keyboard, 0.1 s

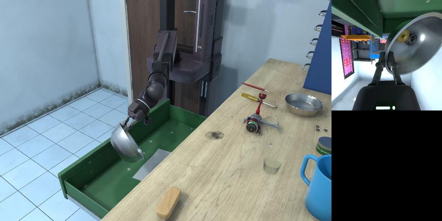R -157 567 776, -60 49 -63, 75 6 -66, 4. Camera 1395, 0 53 85, 100 0 0

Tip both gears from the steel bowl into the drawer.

> a1 f11 x4
